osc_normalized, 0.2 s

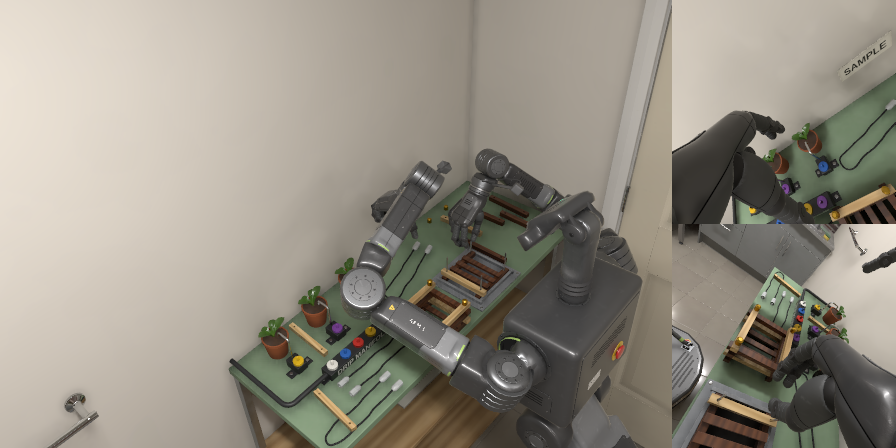R 388 -188 201, -3 0 -100, 11 99 0, 20, tips 15 30 124, 24 64 126, 6 64 126, -10 40 66, -21 39 60. L 484 -4 328, 0 0 -100, -100 0 0, 96, tips 15 12 123, 23 -106 124, 6 -106 125, -10 -40 66, -21 -39 60. Base. Camera -375 939 1391, 59 -51 -63, -71 -70 -10

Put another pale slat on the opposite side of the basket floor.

[0.037, -0.022, -0.016, -0.070, 0.114, -0.180, 0.59, 0.000, 0.000, 0.000, 0.000, 0.000, 0.000, 0.000, 0.000, 0.000, 0.000, 0.000, 0.000, 0.000, 0.000, 0.000, 0.000, 0.000, 0.000, 0.000, 0.000, 0.000, -1.00, 0.000, 0.000, 0.000, 0.000, 0.000, 0.000, 0.000, 0.000, 0.000, 0.000, 0.000, 0.000, 0.000, 0.000, 0.000, 0.000, 0.000, 0.000]
